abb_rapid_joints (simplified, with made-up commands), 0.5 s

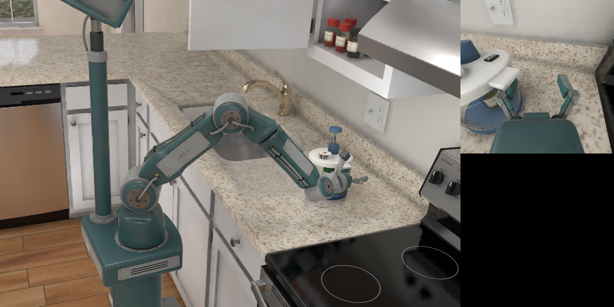R joints 27 38 97 123 57 36, 686 -184 122, 95 30 -6, 31 -95 2, 63. Camera -442 -1406 930, 43 79 -43, 89 -45 6
MoveAbsJ [27.3,38.1,96.8,122.7,57.0,35.8], v10, fine, tool0;
g_MoveTo 62.9;

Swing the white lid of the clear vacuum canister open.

MoveAbsJ [22.9,27.7,96.7,120.1,48.7,44.7], v300, fine, tool0;
g_MoveTo 62.8;
